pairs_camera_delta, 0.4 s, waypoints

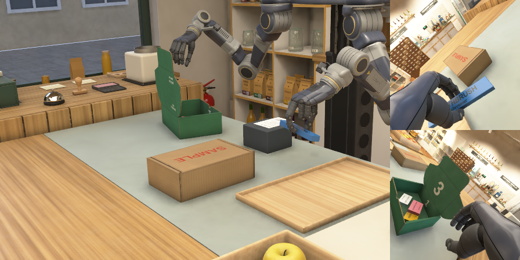R -45 -281 2091, -13 99 -1, -50 -8 -86, 26, tips 15 27 124, 21 67 125, 4 67 126, -12 68 121, -27 70 109. L 291 -6 1411, -17 96 22, 93 8 36, 23, tips 15 -27 124, 24 -65 125, 6 -65 125, -10 -43 56, -22 -42 51. Base. Camera 1338, -5 -96 -28

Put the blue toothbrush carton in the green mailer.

R: position x=+0 y=+0 z=+0 thumb thumb_x=+0 thumb_y=+0 thumb_z=-1 index index_x=+0 index_y=+1 index_z=+0 ring ring_x=+0 ring_y=+0 ring_z=+0 little little_x=+0 little_y=+1 little_z=+0 | L: position x=-88 y=-32 z=+113 rotation rx=+0.2 ry=+10.3 rz=+5.8 grip=-15 thumb thumb_x=+1 thumb_y=-12 thumb_z=-3 index index_x=-1 index_y=+7 index_z=-2 middle middle_x=+1 middle_y=+5 middle_z=-2 ring ring_x=+0 ring_y=+0 ring_z=+0 little little_x=+1 little_y=+0 little_z=+0 | base forward=+0 left=+0 turn_left=+0.0
